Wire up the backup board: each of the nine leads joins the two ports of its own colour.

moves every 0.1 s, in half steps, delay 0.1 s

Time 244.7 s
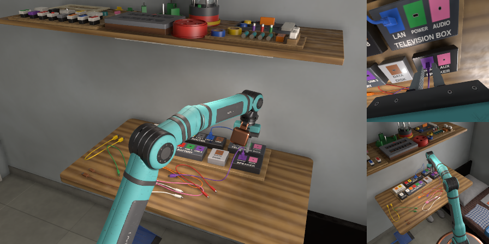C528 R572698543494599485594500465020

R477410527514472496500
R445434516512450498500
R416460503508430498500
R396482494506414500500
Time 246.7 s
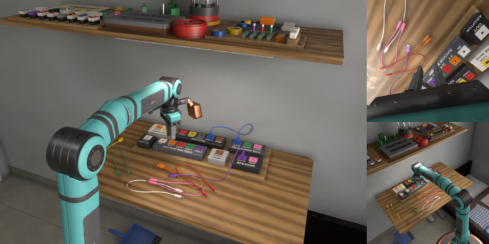C528 R486682542502600501441501581025

R369506486494394506500
R369518486488396506500
R371530486480398509500
R375550486470400507500
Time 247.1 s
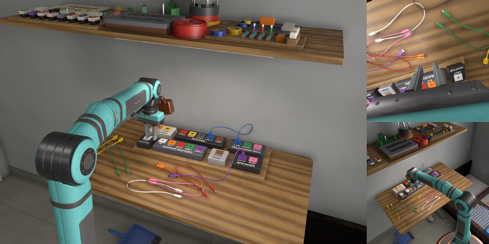C528 R467683540500600498408501539025

R381570486460404503500
R397586482456414498500
R419600477460430495500
R447600474470452495500
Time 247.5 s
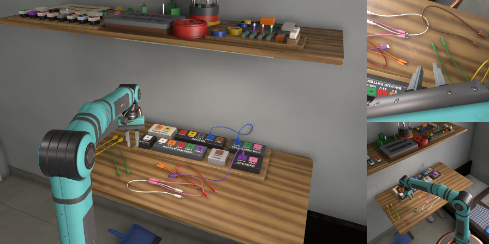C528 R447693538505598480401501484025

R475586473484474497500
R493560478
R502530486498498500500
R502510494
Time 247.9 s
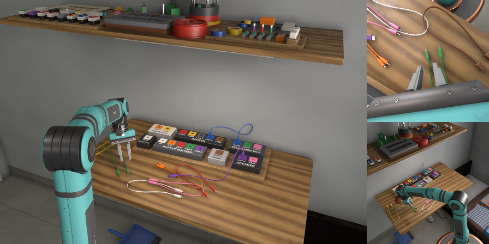C528 R440708534513594469407500463025

hold
R500498498
hold
hold
hold
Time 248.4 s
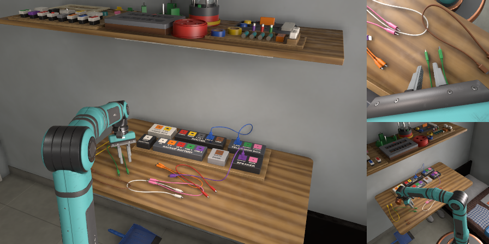C528 R441710534513594468407500463025

hold
R502496496
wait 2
R505510484510500504500
R511524474518502507500
R513536468520502507500
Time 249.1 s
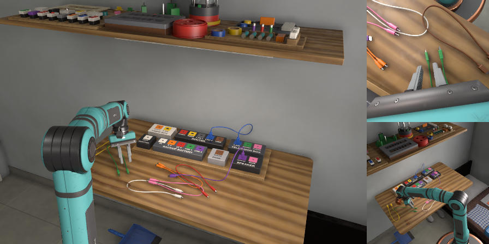C528 R441710533512594469407500463025

R509542474514502506500
R506534486
R502522492
hold
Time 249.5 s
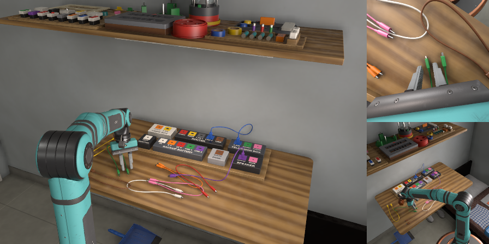C528 R442717529509597477407500464025

hold
hold
R502496498500500500474
hold
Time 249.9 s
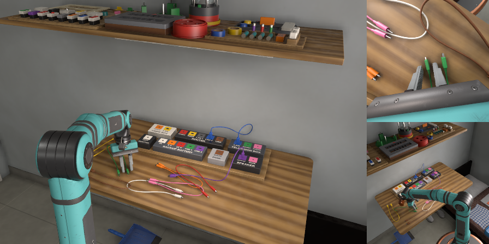C528 R442718529509597477407500464025

hold
R500498498
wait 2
R500488498
R500472498
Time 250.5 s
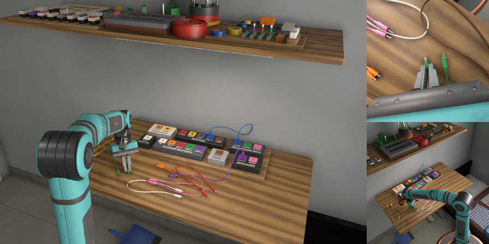C528 R443718529509597477407500464006

R500456498
R500452498
R500460496
R500476496
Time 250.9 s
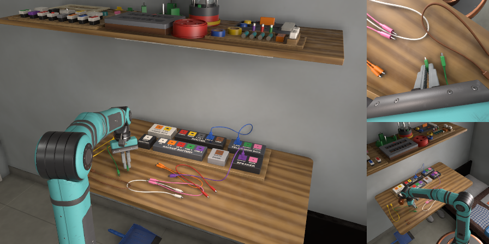C528 R442712529509597477407500464006

hold
hold
hold
R516482499506488502508
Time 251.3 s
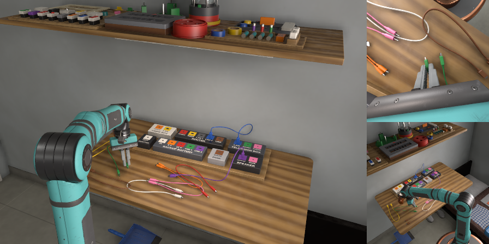C528 R442710529509597477407500464006

R534466501512472506500
R564446502520448511500
R588438503525426517500
R606444504523410519500
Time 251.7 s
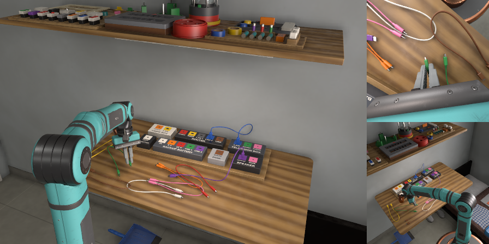C528 R449705529508599486415499448007

R616458506521404519500
R618476506517400519500
R620488506513398520500
R622494504509396522500
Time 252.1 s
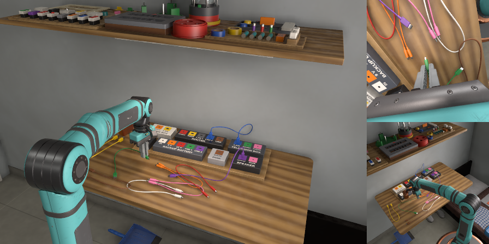C528 R467698531500600500454500411007

R624496504505394522500
R626496504501394522500
R626496506497392522500
R626498508493394520500
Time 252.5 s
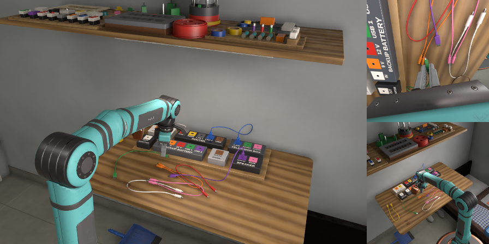C528 R488698531486599499513501401007

R624504510489396522500
R613522518485416523500
R597542529481440523500
R573550535481466519500
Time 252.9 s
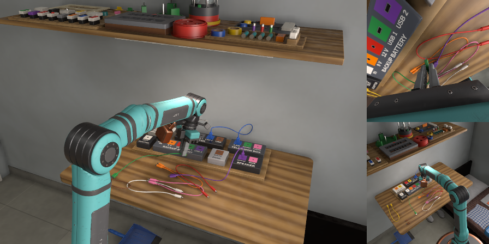C528 R506698533479597486559501419007

R549544536484484513500
R531524527
R521506519
R517492515500500500500
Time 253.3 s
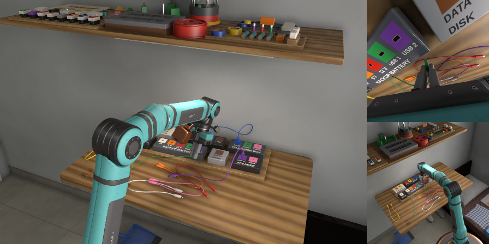C528 R516706539473593473570500429007

R514488514
R517488517500500500508
R521488521
R512488514502500500500
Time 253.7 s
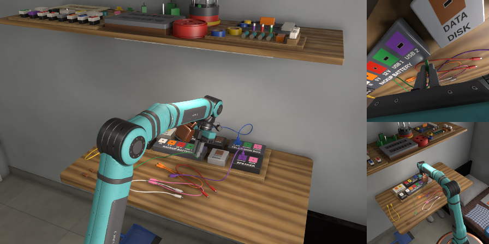C528 R519705541473592472570500429008

R502488504
R494474494
R492460492
R496462494
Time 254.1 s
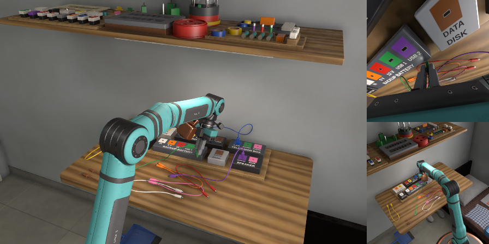C528 R520702542473592473570500429007

R498476496
hold
hold
hold
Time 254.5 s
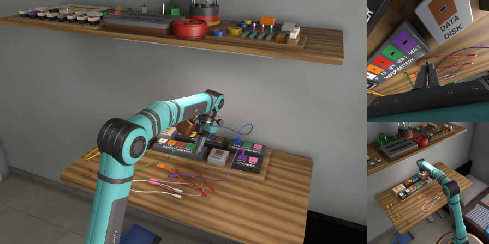C528 R520699542473592473570500429007

R506478502502512498490
R514454506504528496500
R530418513508552490500
R545394518510570488500
R569390530508580488500
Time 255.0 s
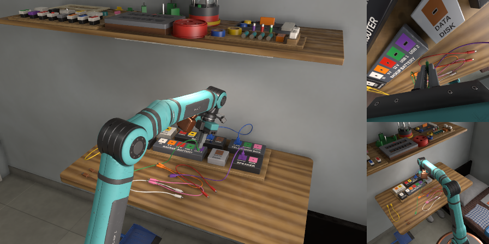C528 R523691543472594480557500418006

R591406539504580494500
R618444552500574502500
R636476559498566510500
R648496565500560514500
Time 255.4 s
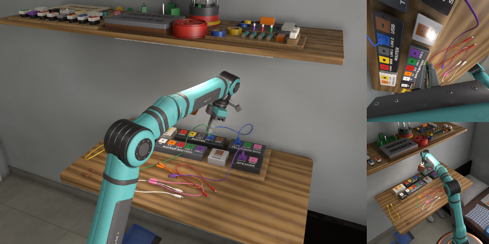C528 R535677549470595494520500402006

R652504565501558516500
R652508563503556516500
R646514559505552516500
R626536552504542512500
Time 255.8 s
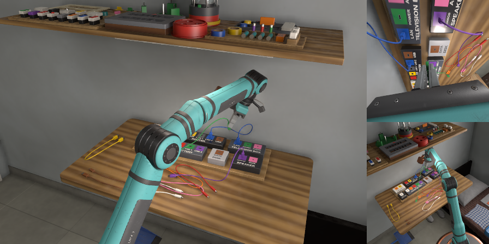C528 R563677561461592507482500402006

R600558543504532510500
R569578532
R547586522
R531582515
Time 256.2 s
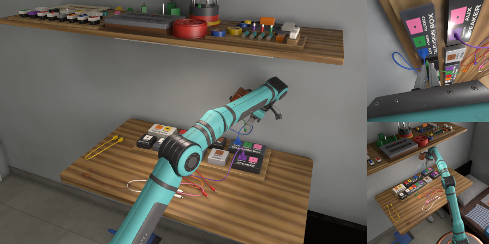C528 R578685567458589515466500406006

R520570509
R512544506
hold
hold
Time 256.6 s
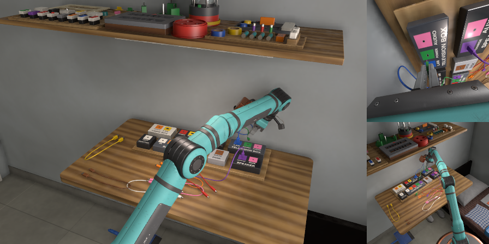C528 R583698569458589516465500406006

hold
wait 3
R494498500
hold
hold
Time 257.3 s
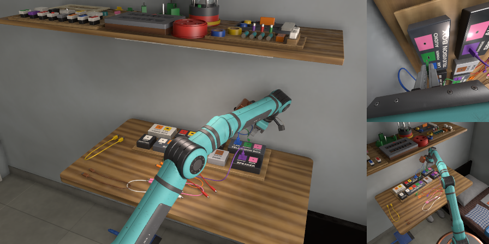C528 R583698570458589516465500406006

R496496500
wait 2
R496506494500502498500
R496516490
R494518490
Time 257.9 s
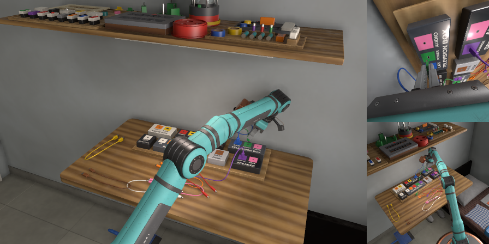C528 R583699569458590516465500406006

R494516494
R494508500
R492504500500500502500
R496502500504500512500
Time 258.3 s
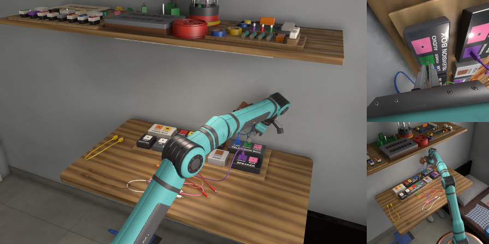C528 R582701569459590516465501407007

R500502498507500522500
R502506498509500524500
R502512498
R496520500
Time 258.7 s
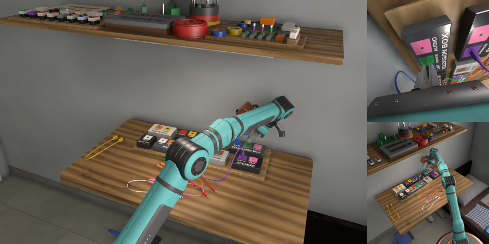C528 R583702568450584520464500407006

R494528500498500496500
R494528502
R494520502
R498508500498500502500
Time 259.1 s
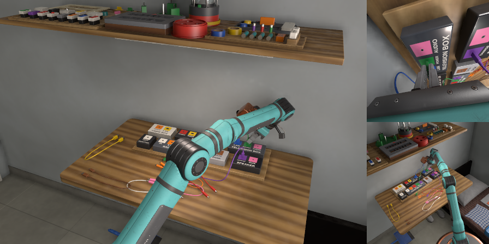C528 R582703568449584520464501407006

R500498500500500504500
R500494500
R500494500500500500500
hold
